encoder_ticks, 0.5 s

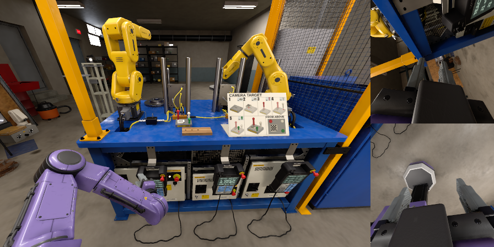R joints 170 30 35 77 22 -140 77, 430 -270 1196, 0 0 -100, 1 -100 0, 94. L joints 117 59 26 130 -100 -149 83, 438 438 815, 47 86 -18, -50 10 -86, 31. Torso joints 606. Base. Camera 134 39 1353, 82 38 -44, 42 -91 0
3980,2391,2447,2924,2294,454,2920,94,3376,2717,2348,3531,911,355,2988,31,606,0,0,2048

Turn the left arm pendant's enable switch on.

3980,2390,2447,2923,2294,454,2920,94,3286,2625,2216,3450,760,356,2910,31,606,0,0,2048
